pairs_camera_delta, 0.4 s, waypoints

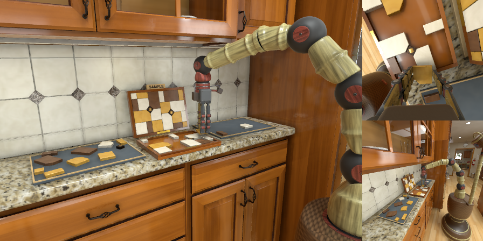R 99 30 1100, 2 97 24, -25 -22 94, 54. Base. Camera 351, -2 -97 -23

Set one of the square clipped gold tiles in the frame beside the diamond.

position x=-79 y=+10 z=-33 rotation rx=-0.5 ry=-12.9 rz=-2.9 grip=-5 | base forward=+1 left=+1 turn_left=+0.0
